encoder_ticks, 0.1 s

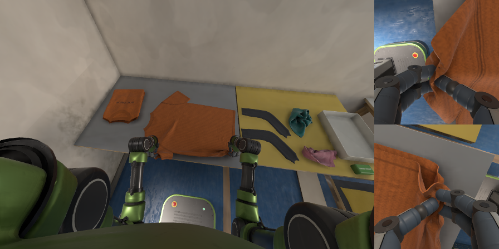R joints 4 -9 114 16 -69 154, 464 -222 56, -1 -1 -100, -94 -35 1, 0, tips 0 -6 141, 12 7 144, -12 7 144. L joints 10 -19 126 13 -73 159, 385 252 70, -6 1 -100, 98 -20 -6, 0, tips 0 5 140, 12 -8 144, -12 -8 144. Torso joints 660. Base. Head 8 56. Camera 102 10 854, 55 8 -83, 14 -99 0
2095,1947,3350,2231,1258,3805,0,0,-6,141,12,7,144,-12,7,144,2158,1831,3480,2195,1220,3855,0,0,5,140,12,-8,144,-12,-8,144,660,0,0,2048,2140,2685

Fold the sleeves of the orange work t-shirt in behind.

2093,1945,3362,2229,1249,3811,0,0,16,128,12,-10,135,-12,-11,135,2166,1819,3524,2202,1192,3856,0,0,-15,128,12,9,136,-12,9,135,660,0,0,2048,2140,2685
